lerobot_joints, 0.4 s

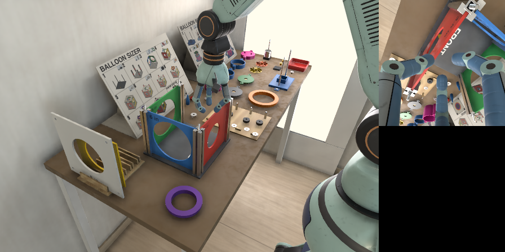R joints 12 15 114 3 42 -17, 417 -91 220, 2 0 -100, 100 5 2, 32, tips 0 -21 147, 22 13 147, -22 13 147. Torso joints 280. Base. Camera 101 562 690, 41 -68 -60, -86 -51 0
{"j1.pos": 12.4, "j2.pos": 15.5, "j3.pos": 113.8, "j4.pos": 3.1, "j5.pos": 42.2, "j6.pos": -17.1, "grip.pos": 23, "thumb_x.pos": 0.0, "thumb_y.pos": -21.2, "thumb_z.pos": 146.6, "index_x.pos": 21.6, "index_y.pos": 12.5, "index_z.pos": 146.6, "middle_x.pos": -22.3, "middle_y.pos": 13.1, "middle_z.pos": 146.8, "t1.pos": 280.0, "forward.pos": 0.0, "left.pos": 0.0, "turn_left.pos": 0.0}

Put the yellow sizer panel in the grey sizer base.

{"j1.pos": 5.5, "j2.pos": 21.2, "j3.pos": 101.7, "j4.pos": 6.3, "j5.pos": 49.3, "j6.pos": -35.4, "grip.pos": 20, "thumb_x.pos": 0.0, "thumb_y.pos": -22.2, "thumb_z.pos": 146.3, "index_x.pos": 18.8, "index_y.pos": 11.3, "index_z.pos": 146.6, "middle_x.pos": -18.8, "middle_y.pos": 10.8, "middle_z.pos": 146.8, "t1.pos": 280.0, "forward.pos": 0.0, "left.pos": -0.2, "turn_left.pos": 0.0}
